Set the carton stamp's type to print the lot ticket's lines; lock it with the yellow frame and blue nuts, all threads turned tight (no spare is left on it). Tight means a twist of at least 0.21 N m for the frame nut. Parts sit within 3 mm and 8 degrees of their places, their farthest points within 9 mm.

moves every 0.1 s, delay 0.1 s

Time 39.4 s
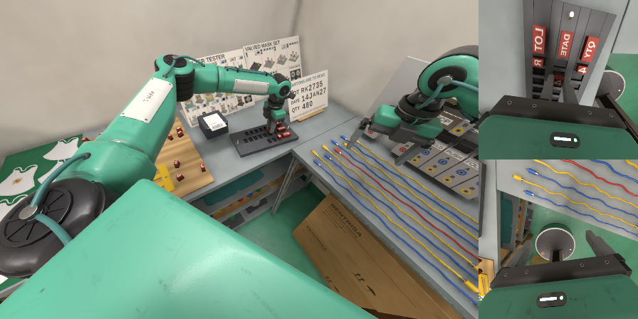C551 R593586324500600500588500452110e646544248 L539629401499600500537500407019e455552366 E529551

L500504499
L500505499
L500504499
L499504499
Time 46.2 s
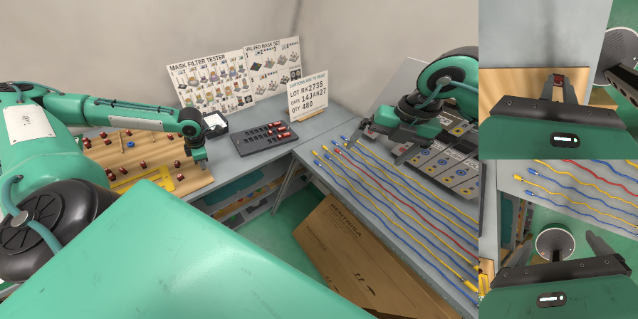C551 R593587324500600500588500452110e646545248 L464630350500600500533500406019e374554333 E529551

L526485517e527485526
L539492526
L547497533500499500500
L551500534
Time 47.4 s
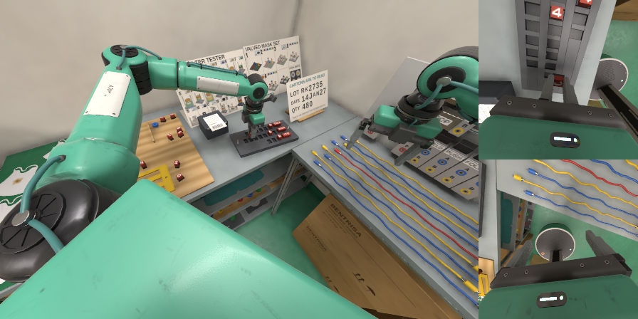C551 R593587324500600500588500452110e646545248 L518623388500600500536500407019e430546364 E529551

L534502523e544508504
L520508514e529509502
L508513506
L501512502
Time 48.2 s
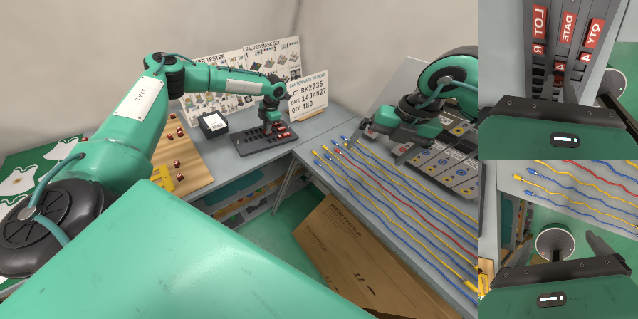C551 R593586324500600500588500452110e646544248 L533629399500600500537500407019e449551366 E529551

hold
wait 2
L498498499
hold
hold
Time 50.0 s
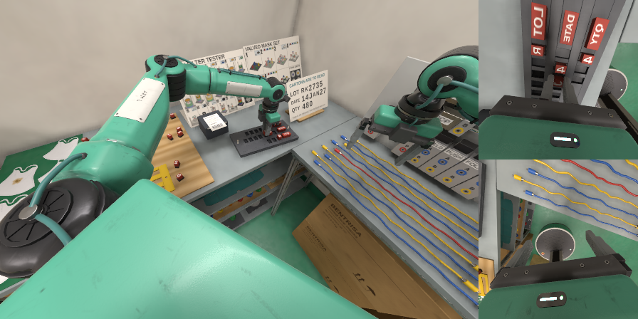C551 R593586324500600500588500452110e646544248 L533632399500600500537500407019e449552366 E529551

L499504499
L499503499
L499502499
hold
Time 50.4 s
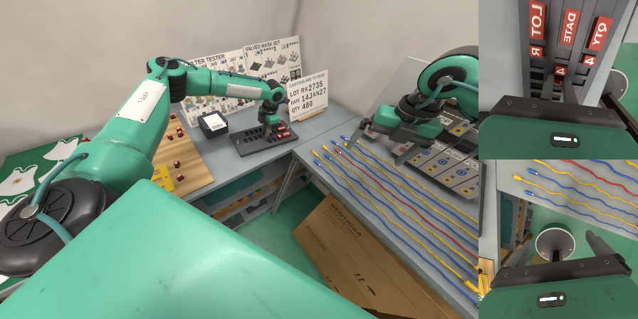C551 R593586324500600500588500452110e646544248 L533633399500600500537500407019e449553366 E529551

hold
L500500499500500500513
hold
L500500499
hold
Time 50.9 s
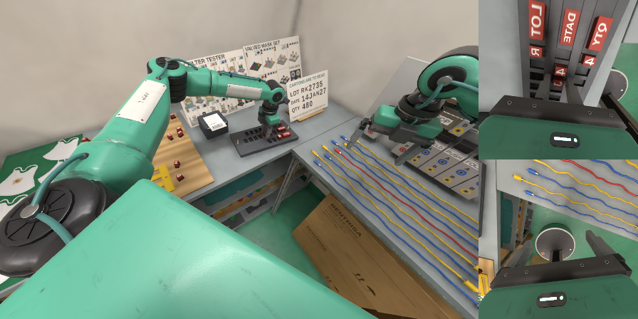C551 R593586324500600500588500452110e646544248 L533634399500600500537500407032e449553366 E529551

L499496499
L499492499
L497486498
L493480496e493488499
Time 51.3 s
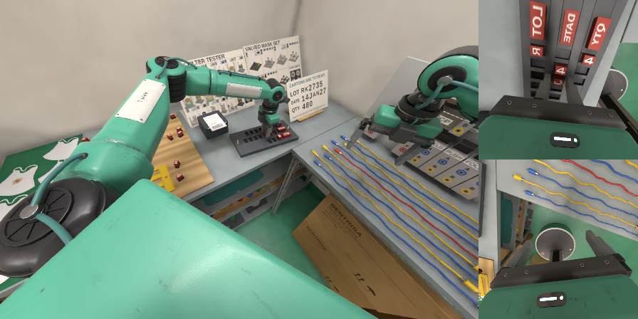C551 R593586324500600500588500452110e646544248 L533631399500600500537500407032e448552366 E529551

L482480491500502500503
L467487484500504500500
L454495479500505500500
L446498475499506500500e449496492
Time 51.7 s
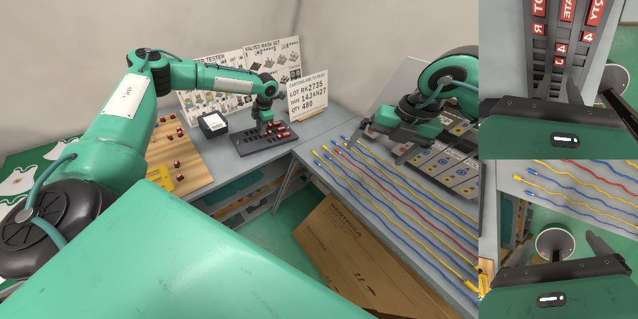C551 R593586324500600500588500452110e646544248 L523625394500600501533501406035e439548365 E529551

L443499473499507500500
L442499473500507500500
L442500473500507501500
L442500473499507501500e445501476
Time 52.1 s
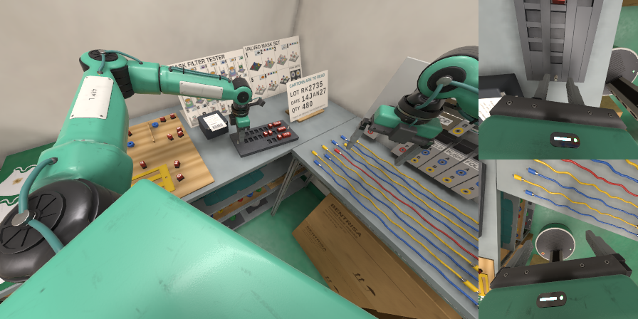C551 R593587324500600500588500452110e646545248 L499625384501600501524501403035e415547360 E529551

L443499473499507500500
L443499473499507500500
L442499472500506501500
L442499473500506501500
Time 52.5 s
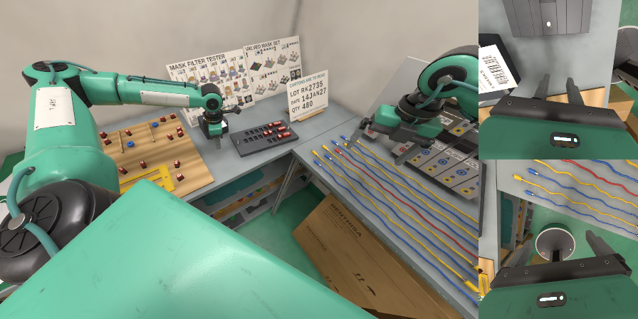C551 R593586324500600500588500452110e646544248 L475625372501600500514500401035e390549347 E529551

L443499473499507500500
L443499473499507500500
L445500473500507501500
L449500475500506501500
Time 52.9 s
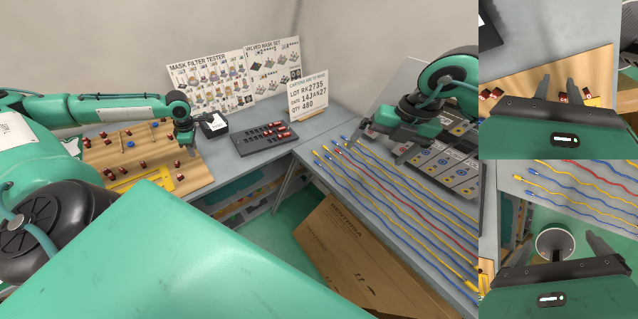C551 R593586324500600500588500452110e646544248 L450625361501600500504500400035e368555326 E529551

L460503480500505501500
L474508487500503500500
L487510493
L495508497
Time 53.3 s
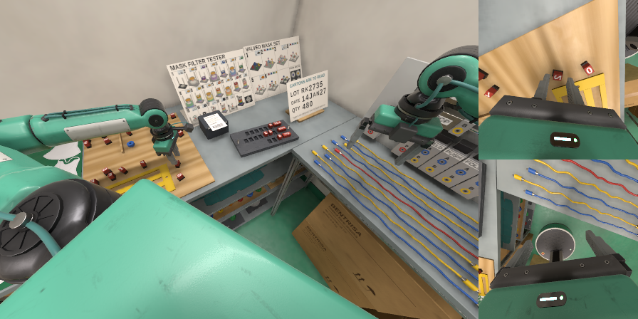C551 R593586325500600500587500452110e646545249 L435629355501600500498500400035e356561305 E529551

L499504499
L500501499
hold
hold
hold
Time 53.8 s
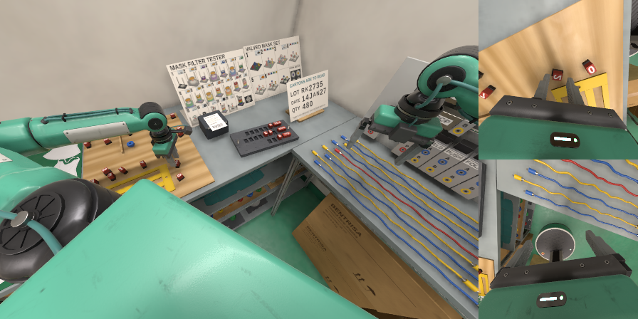C551 R593586325500600500588500452110e646545249 L434630354500600500498500400035e356561305 E529551

hold
L501499499
L502499499
hold
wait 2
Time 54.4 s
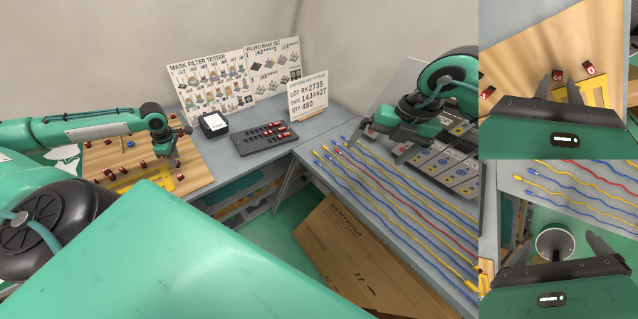C551 R593586325500600500588500452110e646545249 L435630354500600500498500400035e356560305 E529551

L501501499
L502504500500499500500
L502507500
L501507499500499500500
L500506499
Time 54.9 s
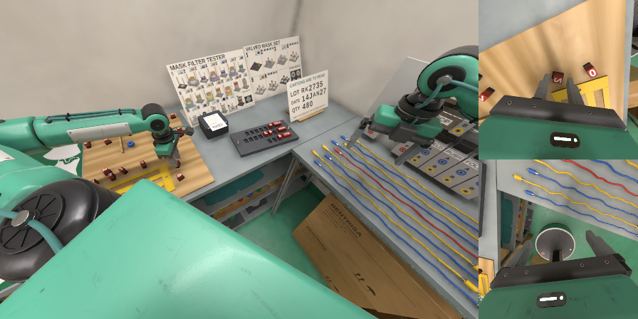C551 R593586325500600500588500452110e646545249 L435632355500600500499500400035e357560307 E529551

L500504499
L501502499
hold
L500499499
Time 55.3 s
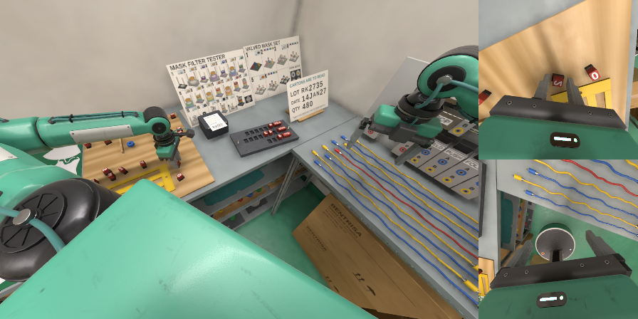C551 R593586325500600500588500452110e646545249 L436634355500600500499500400035e357560307 E529551

L500499499500500500465
hold
hold
L500499498
